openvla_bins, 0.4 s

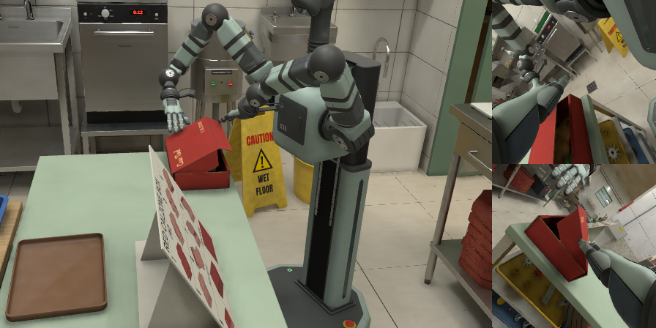R -236 -106 1926, 0 98 20, 22 19 -96, 25, tips 46 87 63, 23 121 79, 4 129 86, -15 122 82. L -19 -91 1807, -8 88 48, 52 44 -73, 25, tips 47 -87 63, 22 -121 81, 4 -129 86, -15 -122 82. Base. Camera 1674, 5 -90 -44

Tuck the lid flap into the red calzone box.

128 128 128 128 128 128 80 128 128 128 128 128 128 128 128 128 128 128 128 127 139 133 128 128 128 81 128 128 128 128 128 128 128 128 128 128 128 128 128 128 128
